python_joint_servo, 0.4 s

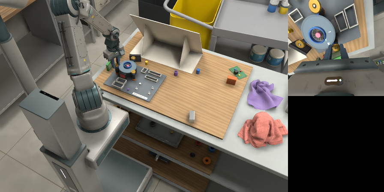R joints -49 30 -37 126 33 34 97, 437 121 93, 0 0 -100, -95 32 0, 25. Torso joints 524. Base. Camera -474 -606 1180, 55 33 -77, 48 -88 -3
arm.servo_j([-0.861, 0.516, -0.651, 2.205, 0.569, 0.588, 1.685])
arm.gripper.move(0.025)
torso.move(0.524)
base.move(0.000, 0.000, 0.000)

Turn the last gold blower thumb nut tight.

arm.servo_j([-1.025, 0.599, -0.861, 2.204, 0.763, 0.667, 2.403])
arm.gripper.move(0.010)
